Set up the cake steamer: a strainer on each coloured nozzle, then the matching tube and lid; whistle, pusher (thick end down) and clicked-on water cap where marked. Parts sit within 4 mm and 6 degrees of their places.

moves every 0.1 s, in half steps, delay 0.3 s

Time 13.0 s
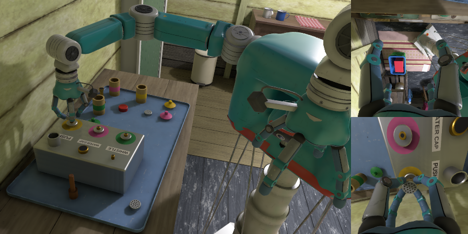C535 R434636436500600500408500462026t500482623i520500623m500521623r480500623e482574490 L555575332500600500439500579126t500573623i573500623m500427623r427500623e618534298

R503514500
R502512501
R502508501
hold
hold
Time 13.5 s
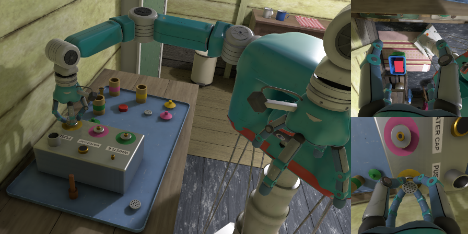C535 R435639435502600499408502462026t500482623i520500623m500521623r480500623e482576489 L555575332500600500439500579126t500573623i573500623m500427623r427500623e618534298

hold
Rt500506498i492500497m500492497r508500497
R502496501t500501500i499500500m500499500r501500500
Rt500498500i501500500m500501500r499500500
R500496500t500497500i503500500m500502500r498500500
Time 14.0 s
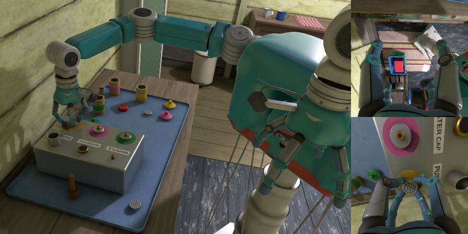C535 R435640435502600499408501462026t500481623i520500623m500521623r480500623e482577489 L555575332500600500439500579126t500573623i573500623m500427623r427500623e618534298

R500494500t500496499i504500499m500503499r497500499
R503490500t500492500i508500500m500508500r492500500
R508478496t500489500i511500500m500511500r489500500
R517464488499500502500m500508500
R533456470500502503500m500505500
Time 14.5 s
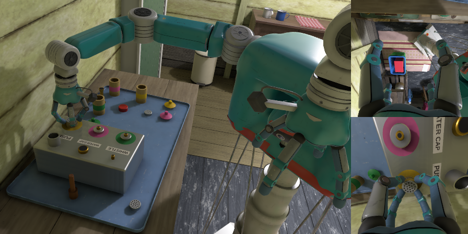C535 R435639435502600499408502462036t500476623i524500623m500525623r476500623e482576489 L555575332500600500439500579126t500573623i573500623m500427623r427500623e618534298

R552454451
R567450435502502501500t500499500
R578450426502504501500e496474472
R583456420500506503500
R583464420500506500500
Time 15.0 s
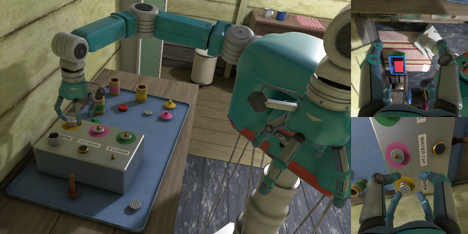C535 R445628425500600500407500463053t500467623i533500623m500533623r467500623e482572488 L555575332500600500439500579126t500573623i573500623m500427623r427500623e618534298

R587476418500504500500
R587490418500506500500
R587506418500506500500
R582524422498504499500
R572546432498504499500e502522434
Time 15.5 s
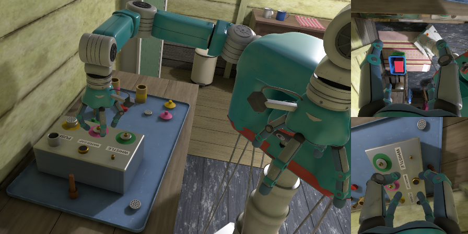C535 R469621402499600500405499468053t500467623i533500623m500533623r467500623e480569474 L555575332500600500439500579126t500573623i573500623m500427623r427500623e618534298

R562566442500504500500
R548586453
R539602465
R524604478
R514598488
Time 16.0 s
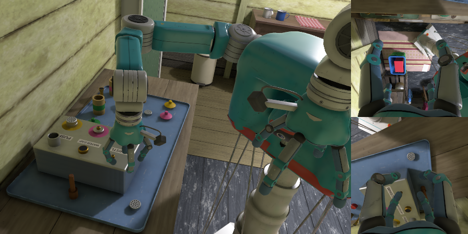C535 R487636384499600501404500471053t500467623i533500623m500533623r467500623e481577456 L555575332500600500439500579126t500573623i573500623m500427623r427500623e618534298

R509578494
R506554499
R502528501
Re500498497
hold
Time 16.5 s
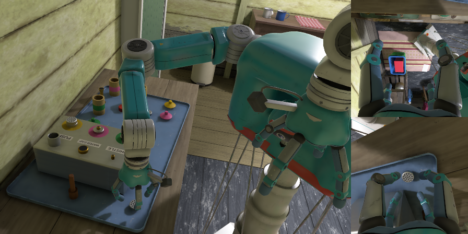C535 R491659380500600500404500471053t500467623i533500623m500533623r467500623e483589451 L555575332500600500439500579126t500573623i573500623m500427623r427500623e618534298

hold
hold
hold
R505506504t500505500i496500500m500495500r505500500
R505516506
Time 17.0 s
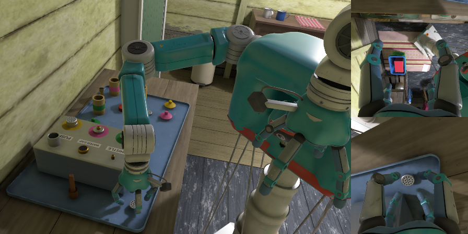C535 R491661381500600500404500471053t500467623i533500623m500533623r467500623e483590451 L555575332500600500439500579126t500573623i573500623m500427623r427500623e618534298

R505520506t500505500i496500500r505500500 L502498501
R503518502t500505500i496500500m500495500r505500500
R502512501t500505500i496500500m500495500r505500500
R500506500t500505500i496500500r505500500
Rt500505500i496500500m500495500r505500500
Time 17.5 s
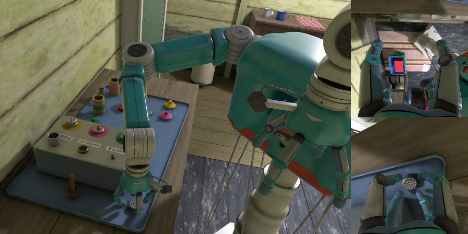C535 R492665381500600500404500471042t500473623i529500623m500528623r472500623e484593451 L555575332500600500439500579126t500573623i573500623m500427623r427500623e618534298

R502498501t500505500i496500500m500495500r505500500
Rt500505500i496500500m500495500r505500500
Rt500505500i496500500m500495500r505500500
Rt500500499i496500501m500500499r501500500
Rt500500499i496500500m500500499
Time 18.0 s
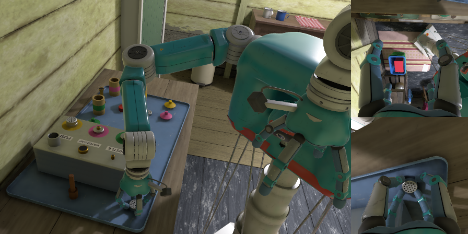C535 R492667381500600500404500471029t500480624i524500623m500522623r478500623e484594451 L555575332500600500439500579126t500573623i573500623m500427623r427500623e618534298

R500492500t500505498i497500499m500495498r505500498
R502482501t500510497i492500496m500488496r512500495
R502464501t500513495i487500493m500483493r517500492
R500448503500502500500t500510496i489500495m500486495r514500494
R500426507
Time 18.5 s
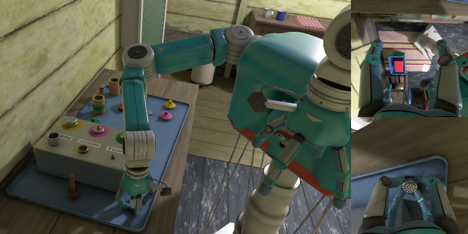C535 R492665381500600500404500471028t500481623i521500623m500522623r480500623e484593451 L555575332500600500439500579126t500573623i573500623m500427623r427500623e618534298

R498406516
R493400530500502500500
R488404546500506500500e488442549
R483422562500508500500
R478444576500510500500
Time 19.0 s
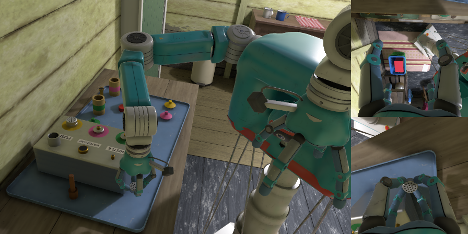C535 R491645385499600500404499472027t500481623i521500623m500521623r480500623e481582456 L555575332500600500439500579126t500573623i573500623m500427623r427500623e618534298

R474466591501514498500
R470484603501518498500
R470500603500518500500
R474510593500514500500
R480512575500508500500
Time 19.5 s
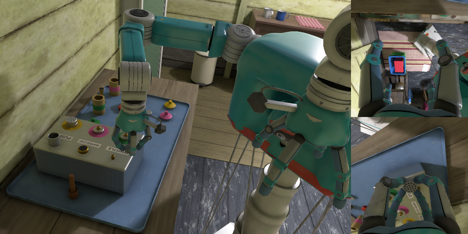C535 R484632404500600500402500482027t500481623i521500623m500521623r480500623e480573473 L555575332500600500439500579126t500573623i573500623m500427623r427500623e618534298

R486510552500504500500
R492504527
hold
hold
hold
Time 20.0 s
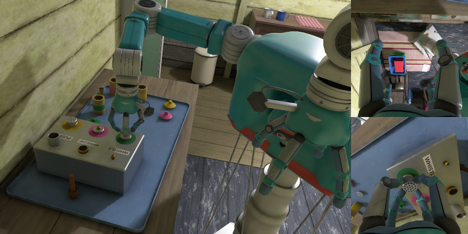C535 R478635424500600500400500492027t500481623i521500623m500521623r480500623e484571496 L555575332500600500439500579126t500573623i573500623m500427623r427500623e618534298

hold
R503504502503502502500
R506512502504502505500
R504514501
R502514501
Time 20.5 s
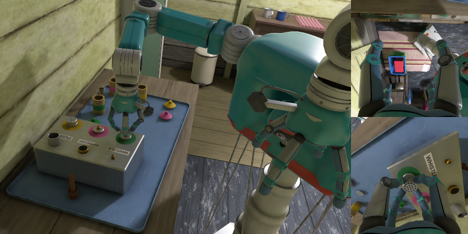C535 R478635425499600501400499492027t500481623i521500623m500521623r480500623e484571496 L555575332500600500439500579126t500573623i573500623m500427623r427500623e618534298

R500512503
R502510501e500498497
Rm499486494r513501495
hold
Ri490501495m499486494r513501495
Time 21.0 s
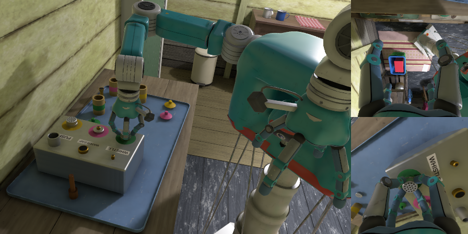C535 R479639425498600501400498492026t500482623i520500623m500521623r480500623e484573495 L555575332500600500439500579126t500573623i573500623m500427623r427500623e618534298

Ri490501495m499486494
Ri490501495m499486494
Ri490501496m499486494r513501494
Ri490501496m499486494r513501494
Ri490501496m499486494r513501494
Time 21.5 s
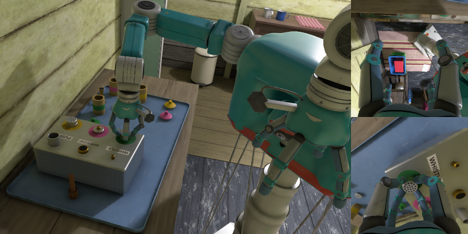C535 R479639425498600501400498492026t500482623i521500622m500521623r480500623e484572495 L555575332500600500439500579126t500573623i573500623m500427623r427500623e618534298

R502500501i489501496m499486494r512501495
Ri489501496m499486494r512501495
Ri489501496m499486494r512501495
Rt500510496i488501495m499485494r514501494
Rt500511495i486501494m499483493r516501493
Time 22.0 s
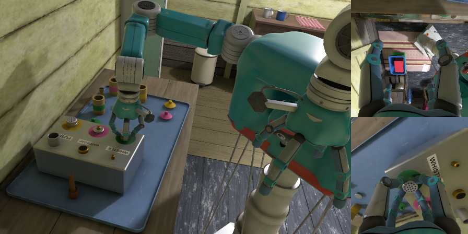C535 R479640425498600501400498492026t500482623i521500622m500521623r481500623e484572495 L555575332500600500439500579126t500573623i573500623m500427623r427500623e618534298

Rt500512494i485501493m499482492r517501492
Rt500506497i492500497m499491496r509501496
R502496501t500499500i501500500m500501500r499500500
Rt500498500i502500500m500502500r498500500
Rt500497500i503500500m500503500r497500500
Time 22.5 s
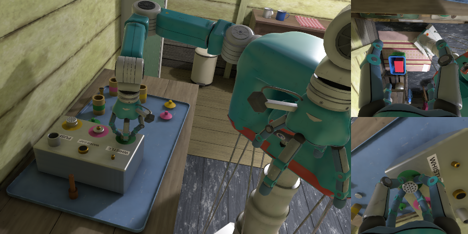C535 R479640425498600501400498492026t500482623i520500622m500521623r481500623e484572495 L555575332500600500439500579126t500573623i573500623m500427623r427500623e618534298

R500496500t500497500i503500500m500503500r497500500
R500494500t500491500i508500500m500507500r493500500
R501484506t500488500i511500501m500510500r489500500
R503468512498498499500i508500501m500508500
R507462528
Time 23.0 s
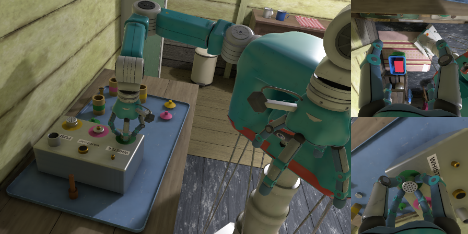C535 R479639425498600501400498492034t500478623i524500623m500525623r477500623e484572495 L555575332500600500439500579126t500573623i573500623m500427623r427500623e618534298

R511470551500496497500
R513486575500494497500i501500500
R517504596500492497500
R521522609498488499500
R522536610498486499500
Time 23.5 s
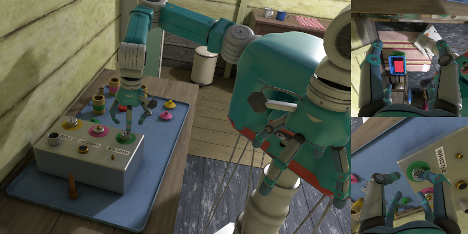C535 R480633435499600501401499489054t500466623i533500623m500533623r467500623e489566506 L555575332500600500439500579126t500573623i573500623m500427623r427500623e618534298

R521546609501486498500
R519550607501486498500
R519554605500486500500
R519556605500488500500
R518556599500490500500
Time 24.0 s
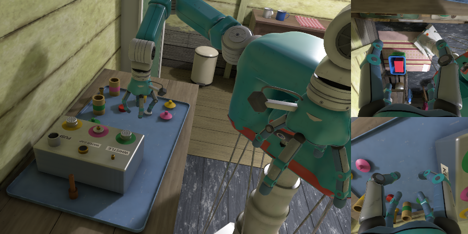C535 R486643465500600500403500477054t500466623i533500623m500533623r467500623e507557527 L555575332500600500439500579126t500573623i573500623m500427623r427500623e618534298

R517554593502490501500
R515544579502492501500
R511532561500496500500
R508518539
R504506515
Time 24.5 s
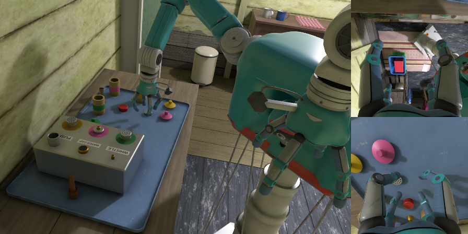C535 R490659491500600500405500467054t500466623i533500623m500533623r467500623e517551532 L555575332500600500439500579126t500573623i573500623m500427623r427500623e618534298

R500500503
hold
hold
hold
R503506500t500505500i494500500m500494500r505500500
R503516500
